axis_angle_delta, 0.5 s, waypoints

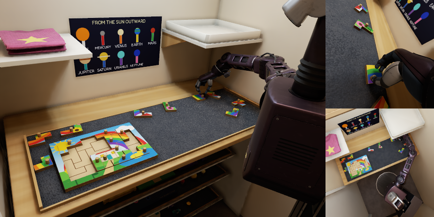R 406 -591 57, 1 0 -100, 94 35 1, 20, tips 13 24 104, 20 56 105, 6 56 105, -8 34 55, -18 33 50. Base. Camera 135 515 572, 35 -79 -49, -89 -44 7

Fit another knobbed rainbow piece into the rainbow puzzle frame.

position: 0.0 -0.7 -0.8; rotation: -0.69 0.64 -0.33 0.4; gripper: 1.9; thumb: 0.0 0.0 0.0; index: 0.0 0.0 0.0; middle: 0.0 0.0 0.0; ring: 0.0 0.1 0.0; little: 0.0 0.0 0.0
base: 0.0 0.0 0.0
